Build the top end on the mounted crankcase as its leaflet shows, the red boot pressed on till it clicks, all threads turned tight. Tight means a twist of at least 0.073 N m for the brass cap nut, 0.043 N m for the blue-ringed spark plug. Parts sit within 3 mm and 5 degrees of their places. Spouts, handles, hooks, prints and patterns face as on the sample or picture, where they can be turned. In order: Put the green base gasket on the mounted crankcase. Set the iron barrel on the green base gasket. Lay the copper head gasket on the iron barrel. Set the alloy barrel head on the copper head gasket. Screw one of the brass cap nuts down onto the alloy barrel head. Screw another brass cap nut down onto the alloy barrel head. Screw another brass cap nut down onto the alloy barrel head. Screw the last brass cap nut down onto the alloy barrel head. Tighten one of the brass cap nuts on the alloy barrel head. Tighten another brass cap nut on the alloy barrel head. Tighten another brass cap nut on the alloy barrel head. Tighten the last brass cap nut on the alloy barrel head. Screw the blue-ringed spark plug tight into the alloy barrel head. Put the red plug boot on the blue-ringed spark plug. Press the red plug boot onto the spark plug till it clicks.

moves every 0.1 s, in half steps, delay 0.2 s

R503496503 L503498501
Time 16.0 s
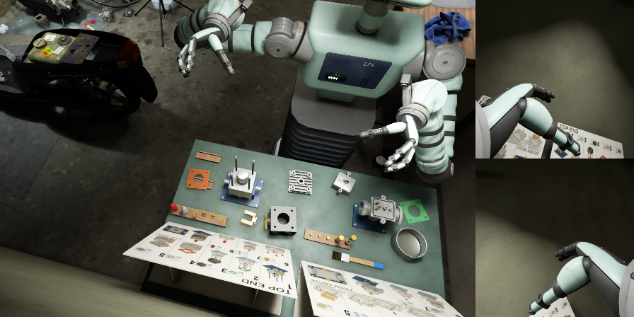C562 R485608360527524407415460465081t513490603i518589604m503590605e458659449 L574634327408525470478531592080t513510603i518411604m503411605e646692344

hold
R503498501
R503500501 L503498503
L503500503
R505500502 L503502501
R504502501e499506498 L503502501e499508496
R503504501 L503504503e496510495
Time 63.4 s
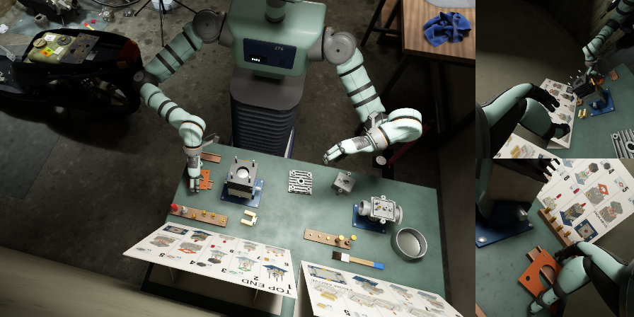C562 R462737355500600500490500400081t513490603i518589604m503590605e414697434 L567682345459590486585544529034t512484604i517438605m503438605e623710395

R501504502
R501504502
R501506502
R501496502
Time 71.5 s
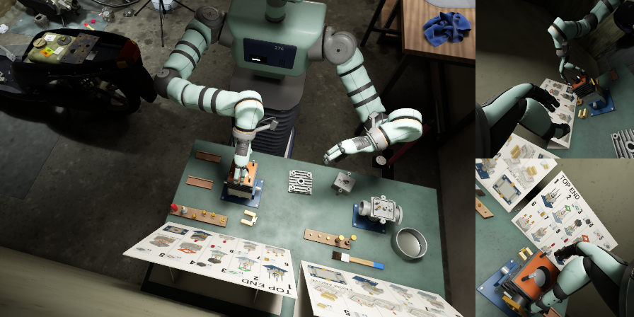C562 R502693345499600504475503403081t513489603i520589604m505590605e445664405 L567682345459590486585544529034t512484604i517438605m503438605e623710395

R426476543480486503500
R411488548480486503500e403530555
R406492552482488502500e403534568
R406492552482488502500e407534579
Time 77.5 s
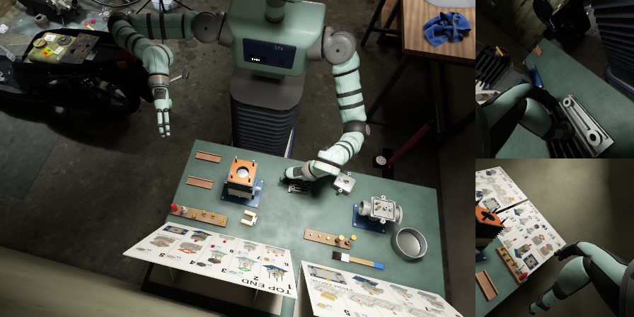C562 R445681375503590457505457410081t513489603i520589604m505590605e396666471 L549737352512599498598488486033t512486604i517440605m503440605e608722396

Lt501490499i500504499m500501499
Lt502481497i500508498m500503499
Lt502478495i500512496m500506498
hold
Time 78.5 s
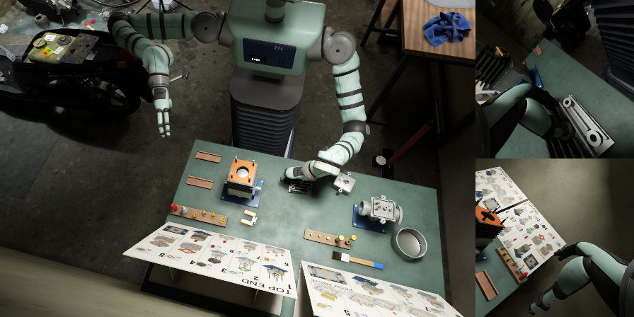C562 R445681375503590457505457410081t513489603i520589604m505590605e396666471 L549736352512599499598488487029t512484604i517443605m504442605e608722396

L485428495500470500500e499466473
L478426491500464500500
L473428488500464500500
L472428486500464500500
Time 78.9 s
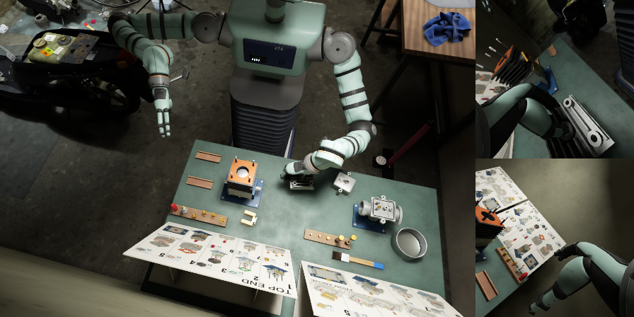C562 R445681375503590457505457410081t513489603i520589604m505590605e396666471 L546723351512599501599488504029t512484604i517443605m504442605e610715391

L471428485500466500500e480452467
L471428483500466500500
L471428485500464500500
L471430485500464500500
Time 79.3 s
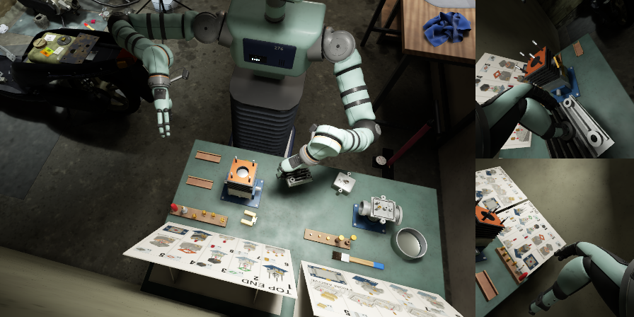C562 R445681375503590457505457410081t513489603i520589604m505590605e396666471 L539708347512599504595488530029t512484604i517443605m504442605e608704384

L469432485500464500500
L468436486500464500500e464446476
L462440488498466501500m500507498
L456448488497466499500
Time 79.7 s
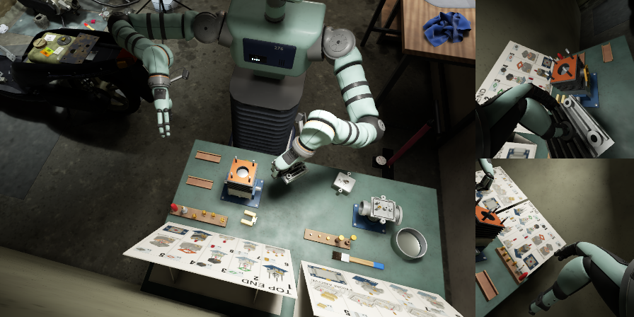C562 R445681375503590457505457410081t513489603i520589604m505590605e396666471 L533693344511599508582487555029t512484604i517443605m504442605e603690377

L450456490499464498500
L442464493500464500500
L439472494500466500500
L435482495500466500500
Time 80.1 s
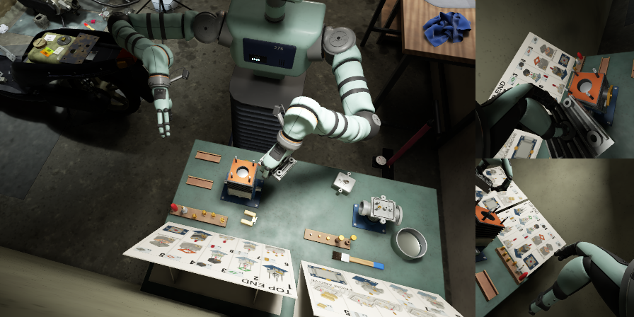C562 R445681375503590457505457410081t513489603i520589604m505590605e396666471 L522684341509599510565486575029t512484604i517443605m504442605e594678373

L435492495501464502500e430478501
L440502498499464503500e434486504
L451508500498466501500e445488506
L469510502500472500500
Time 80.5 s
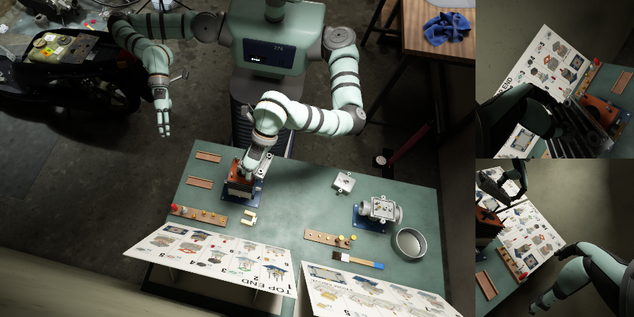C562 R445681375503590457505457410081t513489603i520589604m505590605e396666471 L509681339506599513545486588029t512484604i517442605m504442605e580669372

L486510503500480500500
L496504501500488500500
L503500501
L503498503
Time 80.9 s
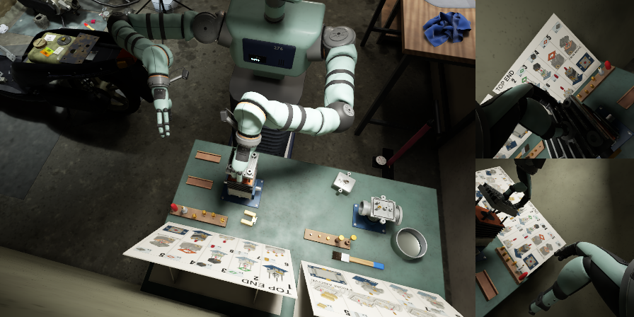C562 R445681375503590457505457410081t513489603i520589604m505590605e396666471 L500684339504599513524486596029t512484604i517442605m504442605e571667373

hold
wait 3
L505496502
hold
L505494502
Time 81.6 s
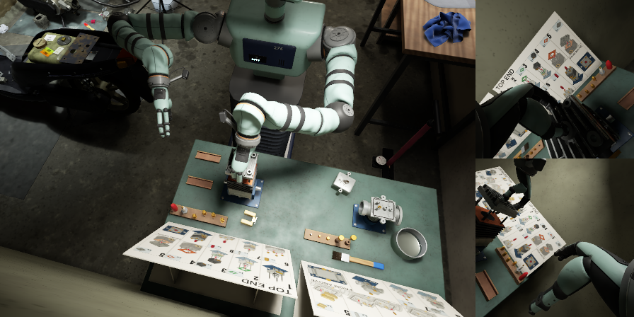C562 R445681375503590457505457410081t513489603i520589604m505590605e396666471 L500685339504599513523486596029t512484604i517442605m504442605e571667373

hold
hold
hold
L503498503
L503502503
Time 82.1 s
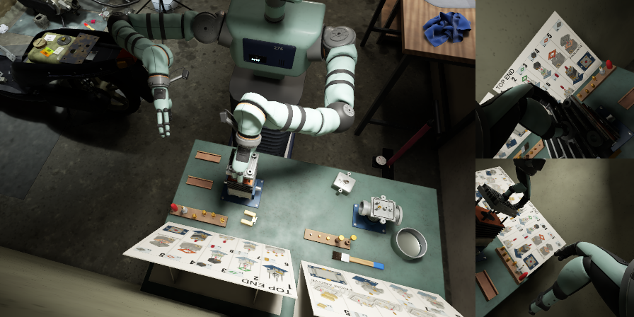C562 R445681375503590457505457410081t513489603i520589604m505590605e396666471 L501685339504599513523486596029t512484604i517442605m504442605e571667373

L503506503
L503506503
L503506503
L503506503
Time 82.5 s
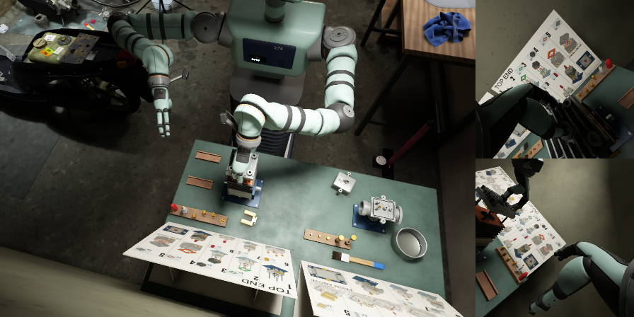C562 R445681375503590457505457410081t513489603i520589604m505590605e396666471 L501686339504599513523486596029t512484604i517442605m504442605e572668373

L503506501
L503506501
L503502503
hold
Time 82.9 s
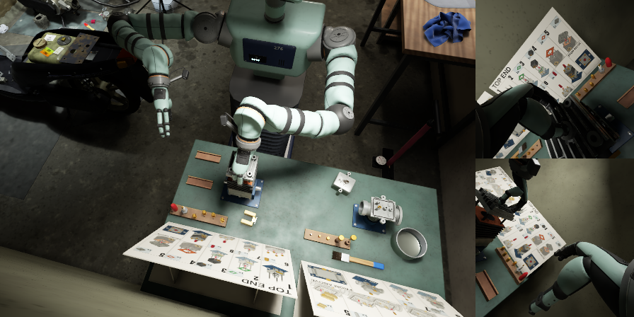C562 R445681375503590457505457410081t513489603i520589604m505590605e396666471 L501689339504599513523486596029t512484604i517442605m504442605e572670373

hold
L503510503
L503524501
L503524501
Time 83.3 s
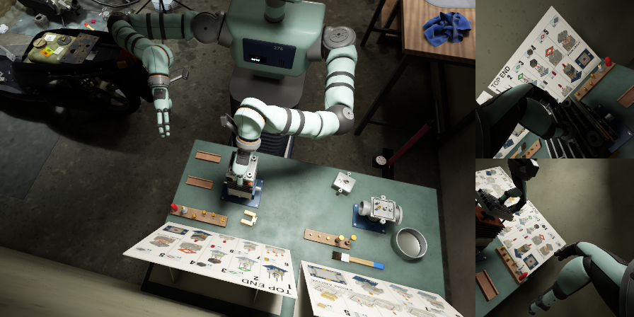C562 R445681375503590457505457410081t513489603i520589604m505590605e396666471 L501690339504599513523486596029t512484604i517442605m504442605e572670373

L503518503
L503512503
L503506503
L503500503
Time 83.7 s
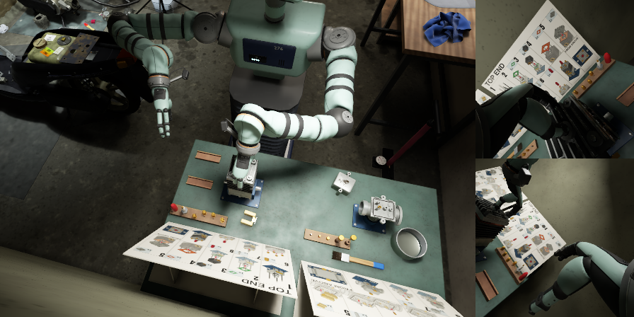C562 R445681375503590457505457410081t513489603i520589604m505590605e396666471 L501696339504599513523486596029t512484604i517442605m504442605e573674373

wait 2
L503496501t501489498i500507498m500504499
Lt500499500i500501500m500501500
Lt500501500i500499500m500499500
Lt500501500i500498500m500498500
L503498503t500501500i500498500m500497500
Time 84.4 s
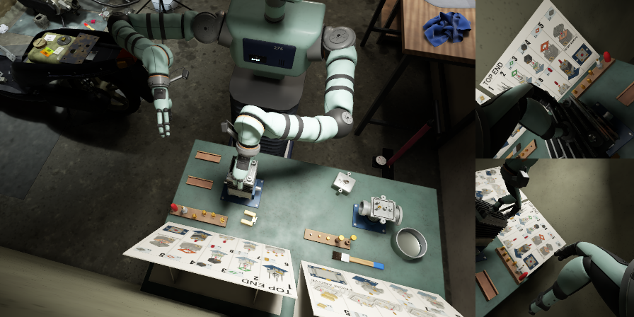C562 R445681375503590457505457410081t513489603i520589604m505590605e396666471 L501697339504599513523486596029t512484604i517442605m504442605e573675373

Lt500502500i500497500m500497500
Lt500503500m500497500
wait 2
Lt500503500
L503496503498500501500
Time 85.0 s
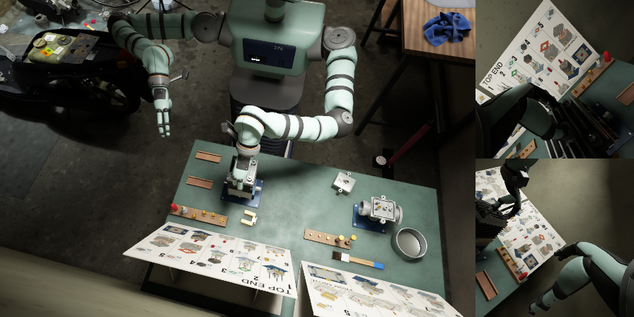C562 R445681375503590457505457410081t513489603i520589604m505590605e396666471 L501697339504599514523486596037t512487605i517438605m504437605e573675373

hold
Lt500504499
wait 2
L501470504t500504500
L506444504t500504500
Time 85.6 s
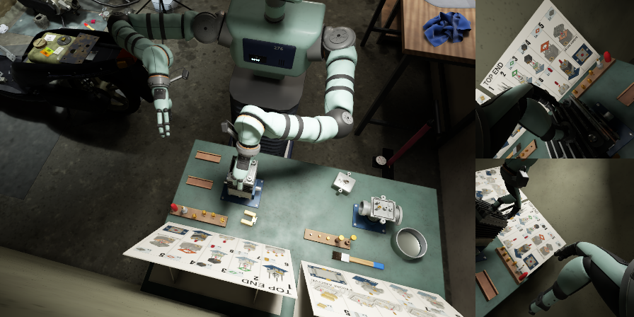C562 R445681375503590457505457410081t513489603i520589604m505590605e396666471 L501697339504599513523487596037t512487604i517438605m504437606e573675373

L519442506492504503500t500502501i500498500m500499500
L539450508483508506500t500497501
L569466510479510507500t500495501e572518494
L593480512477512508500
